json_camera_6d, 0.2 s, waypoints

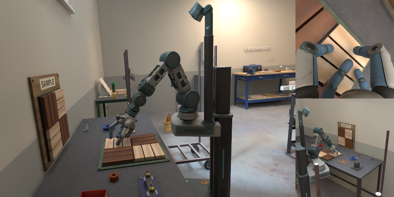R -170 235 1096, -46 88 9, -15 -17 97, 80, tips 0 -49 157, 41 0 158, 0 50 157, 13 0 136. Base. Camera 467, -6 -98 -19
{"arm": {"position": [-0.170, 0.235, 1.096], "rotation": [-0.873, -0.437, -0.215, -0.153, -0.174, 0.973], "gripper": 0.080, "thumb": [0.000, -0.049, 0.157], "index": [0.041, 0.000, 0.158], "middle": [0.000, 0.050, 0.157], "ring": [0.013, 0.000, 0.136]}, "base": [0.000, 0.000, 0.000]}

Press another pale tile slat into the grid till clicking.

{"arm": {"position": [-0.169, 0.240, 1.098], "rotation": [-0.883, -0.418, -0.214, -0.153, -0.177, 0.972], "gripper": 0.078, "thumb": [0.000, -0.049, 0.160], "index": [0.041, 0.000, 0.158], "middle": [0.000, 0.048, 0.161], "ring": [0.013, 0.000, 0.136]}, "base": [0.000, 0.000, 0.000]}
